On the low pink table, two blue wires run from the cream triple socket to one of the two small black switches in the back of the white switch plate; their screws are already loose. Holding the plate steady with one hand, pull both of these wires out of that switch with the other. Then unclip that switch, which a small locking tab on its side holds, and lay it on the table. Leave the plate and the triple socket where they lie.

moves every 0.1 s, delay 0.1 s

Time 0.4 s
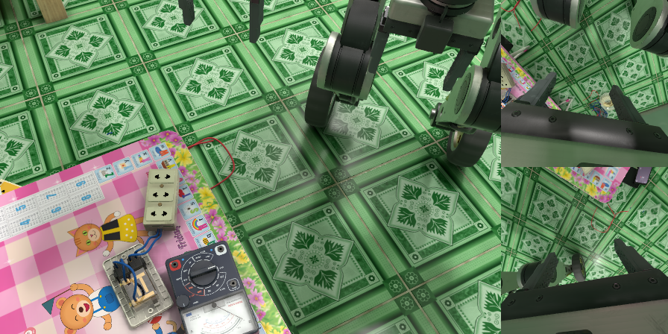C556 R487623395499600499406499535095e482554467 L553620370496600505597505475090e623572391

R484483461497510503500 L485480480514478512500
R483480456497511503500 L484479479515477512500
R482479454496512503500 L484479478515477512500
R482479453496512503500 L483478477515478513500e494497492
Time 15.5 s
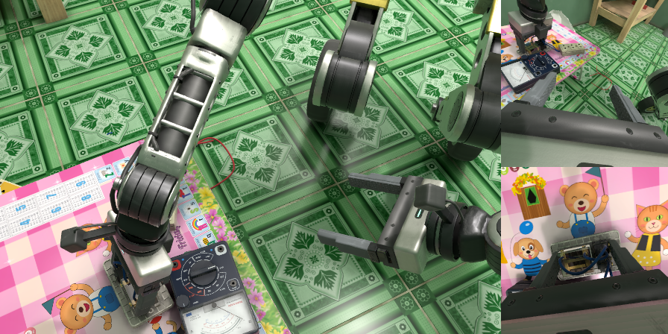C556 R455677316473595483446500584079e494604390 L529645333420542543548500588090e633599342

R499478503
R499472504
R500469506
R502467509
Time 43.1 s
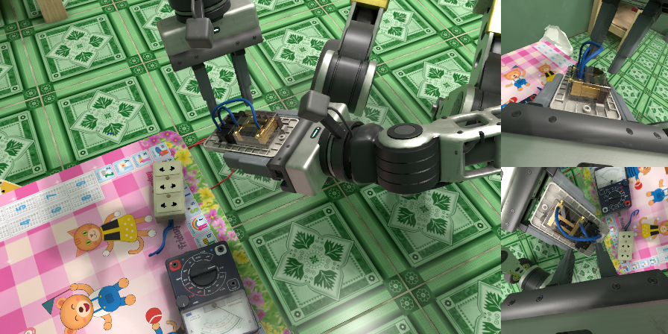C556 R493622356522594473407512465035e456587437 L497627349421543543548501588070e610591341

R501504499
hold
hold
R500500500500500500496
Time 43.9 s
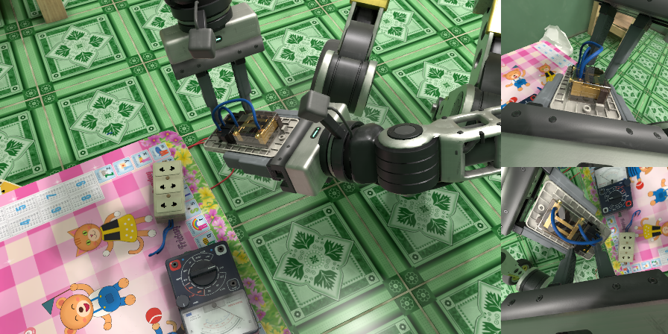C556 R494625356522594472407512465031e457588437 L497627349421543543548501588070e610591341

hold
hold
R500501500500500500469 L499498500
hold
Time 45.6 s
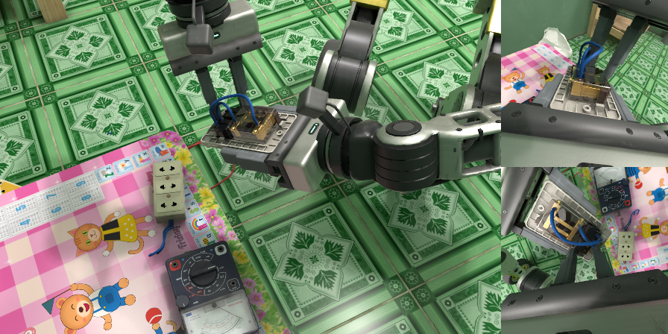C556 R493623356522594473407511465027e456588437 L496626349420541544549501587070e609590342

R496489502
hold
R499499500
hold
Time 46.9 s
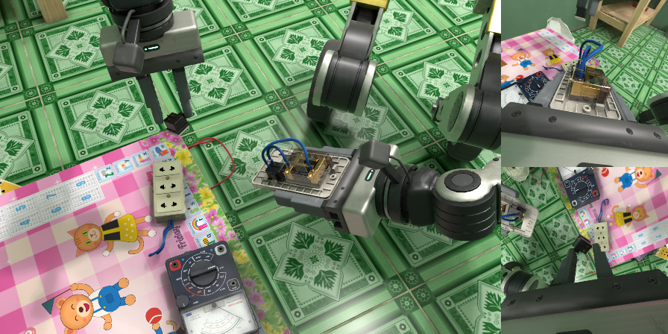C556 R472627354511598482402507480028e456587435 L515638339421543543548501588070e624597341

R466542485507511509500 L528516485e517506502
R467542485506511509500 L519510490e510504501
R467543485506511508500 L509506495
R468542486506510508500
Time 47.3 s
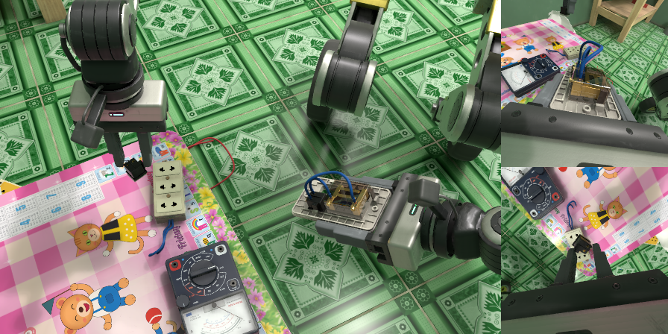C556 R457644347496600492400496497028e460592424 L528645333421543543548501588070e632599342

R473540488505509507500 L500500500
R478538489504507506500
R487535493502504504500 L500499500
R494532496501502503500
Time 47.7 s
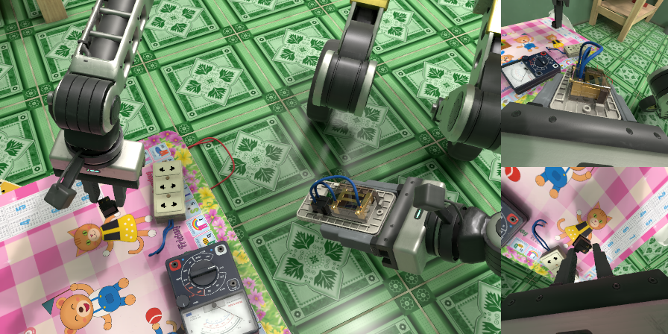C556 R445662342486599501401486509028e468597411 L529645333421543543548501588070e632599342

R498528499
R500523499
R501516500
R501511500
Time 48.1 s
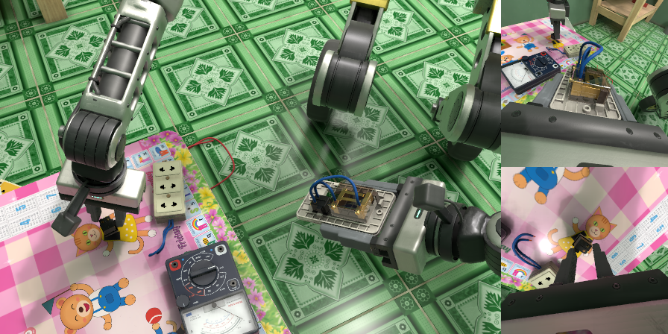C556 R443674341484599502402484511028e473600406 L529645333421543543548501588070e632599342

hold
hold
hold
hold
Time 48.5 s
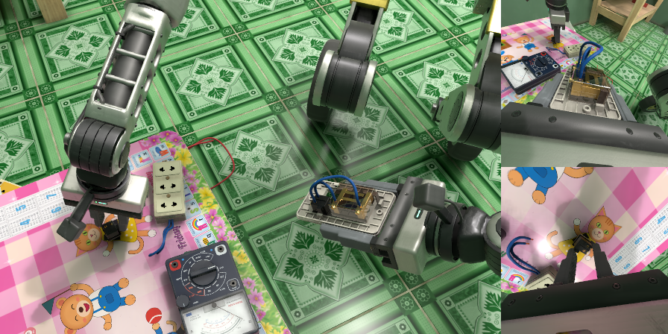C556 R444677341484599502402483511028e474601405 L529645333421543543548501588070e632599342

hold
R500500500500500500511
hold
hold
hold
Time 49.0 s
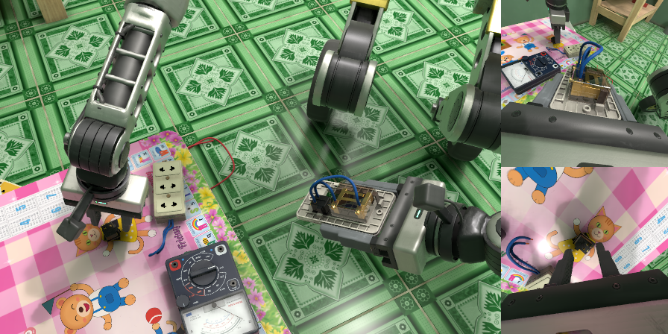C556 R444677341484599502402483511039e474601405 L529645333421543543548501588070e632599342

hold
R501494500
R502485499
R504473500
R508463501499500499540e484488515
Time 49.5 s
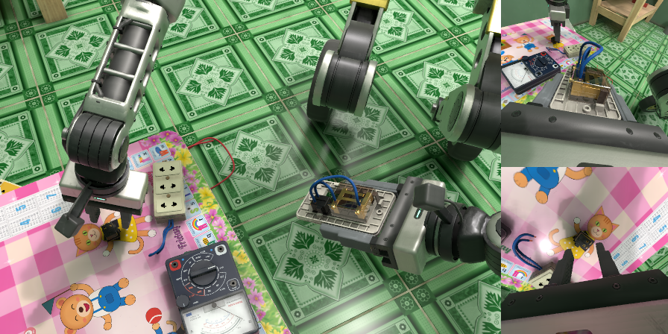C556 R444672341484599502402483511039e473600407 L529645333421543543548501588070e632599342

R513458506497502498540e480487524
R518457512496503497540
R522458517494504497521
R525458519493505496500
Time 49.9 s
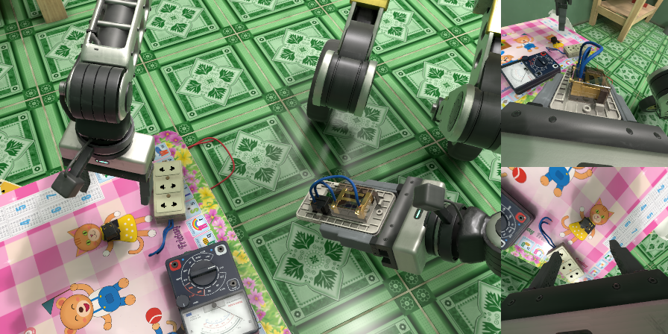C556 R450654345486599498402487514092e465596416 L529645333421543543548501588070e632599342

R526458520493506495500
R526458520492506494500
R526458520490507493500 L495497503
R527458520489508491500 L488493507
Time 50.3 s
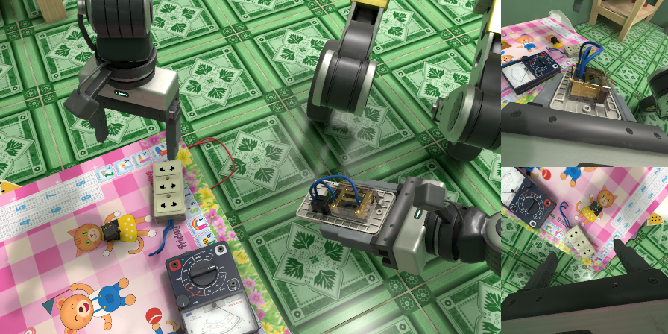C556 R461636353492599486403496524093e458591430 L528645333421543543548501588070e632599342

R527458519487509489500 L477487512
R527458518486510489500 L468482517
R531458513486511488500 L463479520
R536460506486510487500 L461478520
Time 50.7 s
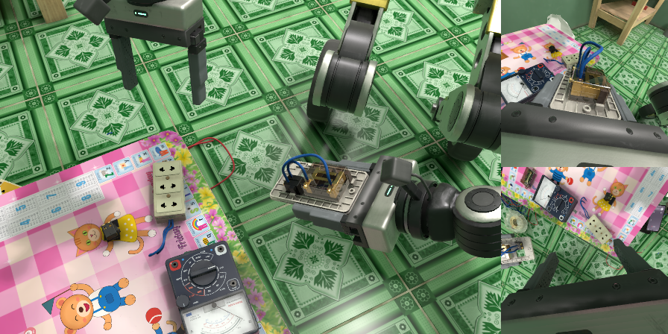C556 R472618362503595468408515536093e454581446 L517639339421543543548501587070e627598342

R539468494487509487500 L462478520e471487499
R541476482489509488500 L463479519e471486500
R535484480491506490500e501518481 L470484516e476489501
R524490485494504494500e501512484 L479488511
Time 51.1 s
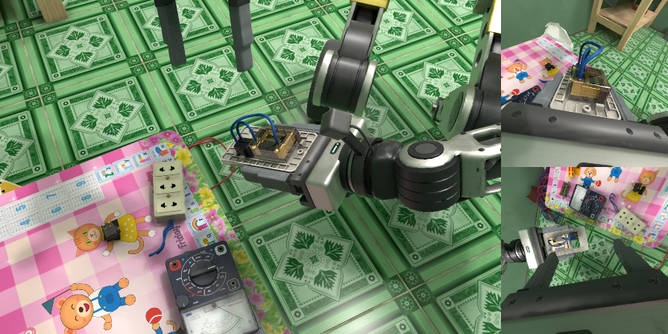C556 R489606359514586451418538543093e453577450 L501630347421543543549501587070e614593341

R512496492497502497500 L489493506
R504499497
hold
hold
R501507496
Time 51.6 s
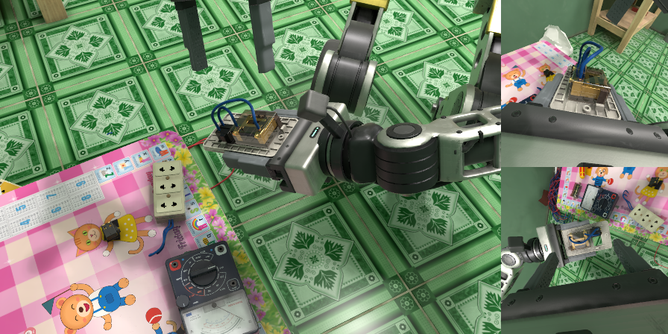C556 R494604356516584448421543543093e454580446 L497627349421543543548501588070e609591342

R503515490
R504525485
R505530482
R505528482
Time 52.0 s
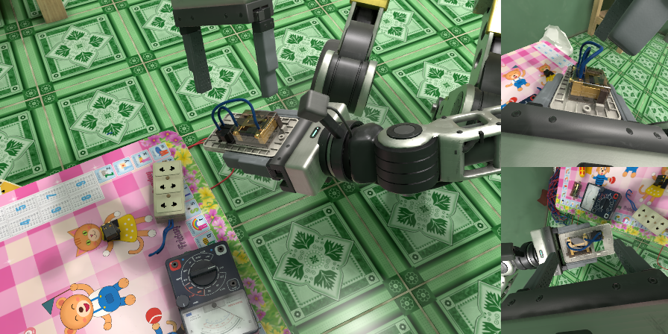C556 R495612351516584448421543543093e455585443 L497628349421543543548501588070e610591342

R504522485
R503516489
R502512493
R501507497
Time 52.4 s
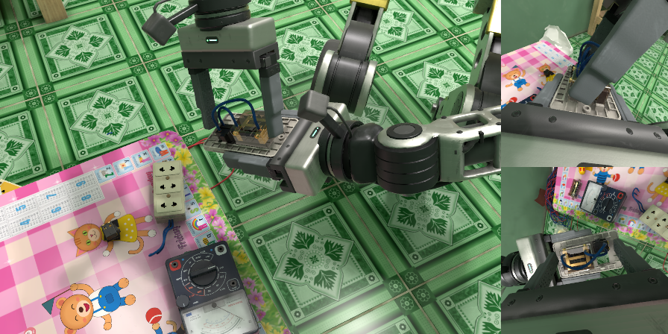C556 R497621345517584448421543543093e458592438 L497627349421543543548501588070e610591342

hold
R500500500
R500499500500500500460
R500499500500500500460
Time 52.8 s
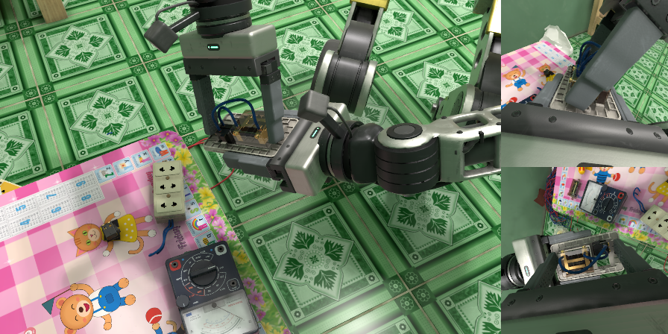C556 R497622345516584448421543543093e459593437 L497627349421543543548501588070e610591342

R500500500499500500460
R500500500499500500460
R500500500500500500460 L500499500
R500499500500500500460
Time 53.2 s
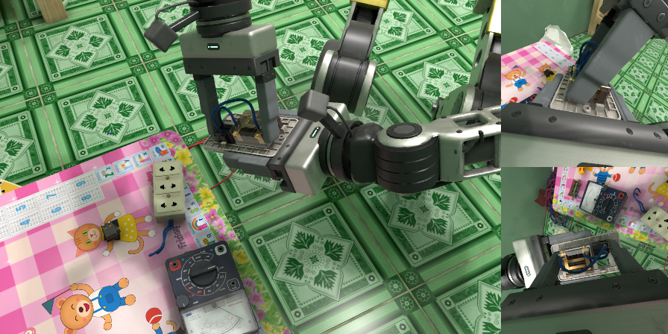C556 R497622345516584447421543543079e459593438 L497628349421543543548502588070e610591341

R500500500
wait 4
L500500500501500501500
hold
hold
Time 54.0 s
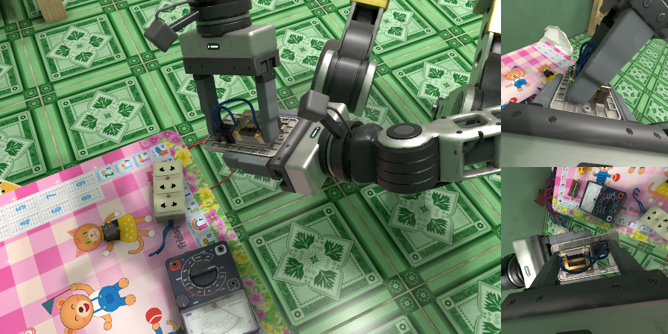C556 R497622345516584448420542543079e459593437 L497628349420543543548502587070e610591342

hold
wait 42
L500500500500500500522
hold
hold
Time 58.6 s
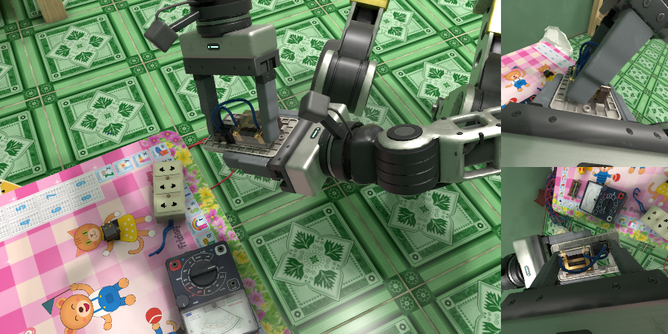C556 R497622345516584448421543543079e459593437 L497627349420542543548502587072e610591342

hold
L504498498
L510494494
R497499502 L519489488
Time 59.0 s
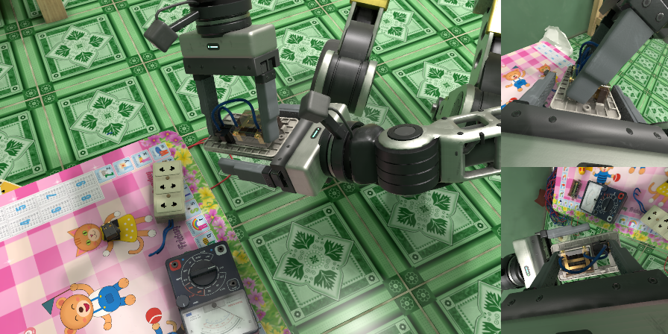C556 R497622345516583447421543543079e459593437 L497627349420542543548502587092e610591341

R490497505 L529486483
R482498505501501501500 L536490480
R474504501502503502500 L538499478
R469513491504506504500 L536511479e529503498
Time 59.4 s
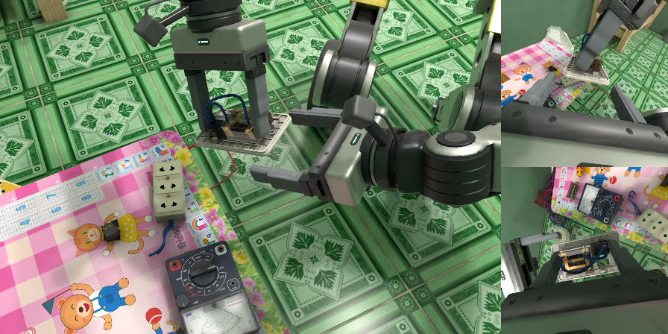C556 R494621346516584448421543543079e457591440 L507623343420542543548502588092e621589338

R466522480506509506500 L533522481
R466528473507512507500 L530529482
R465530471508512507500 L529532482
R465530470508512508500 L525528485
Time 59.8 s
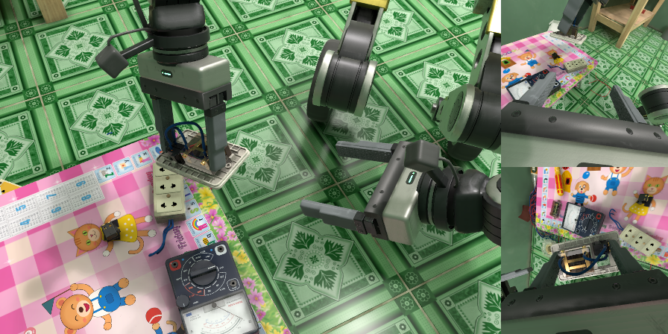C556 R479630339503588453424532556079e460594433 L524630334420542543548502588092e632592339

R465529470507512508500 L519521489
R466529471507512508500 L512512493
R465529471507512508500
R467529472507511508500
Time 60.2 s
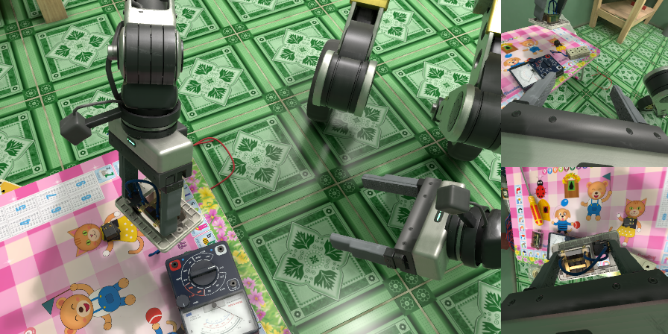C556 R465643326486593465432517572079e466598417 L532640329420542543548502588092e636597341

R470528474506511507500
R474528478506509506500
R483530485504506505500 L500500500
R492532492502504503500
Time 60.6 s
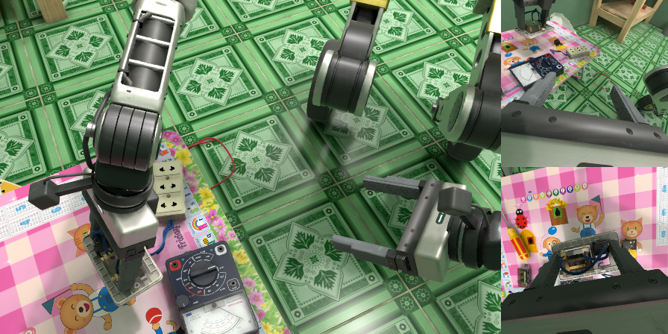C556 R452655315473593478443503582079e477597398 L532640329420542543548502588092e636597341

R499534497
R502533500500500501500
R503528502
R504521502
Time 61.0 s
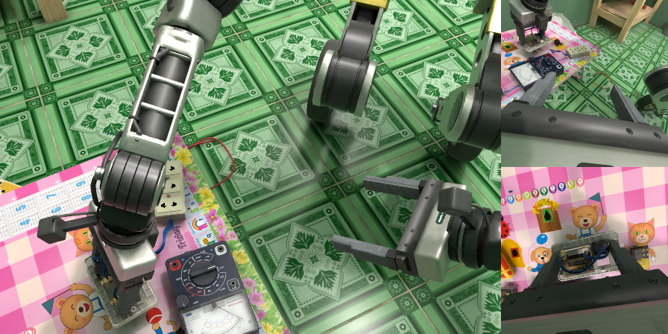C556 R450669313469593480446500584079e486598390 L533640329420542543548502588092e636597341

R505515503
R507510503
R507506504
R507502504
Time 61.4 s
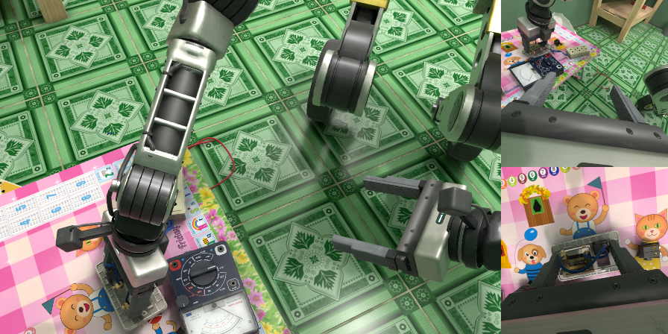C556 R452677314469593480446500584079e490600390 L533640329420542543548502588092e636597341

R504501503
hold
hold
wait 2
R500501501500500500516
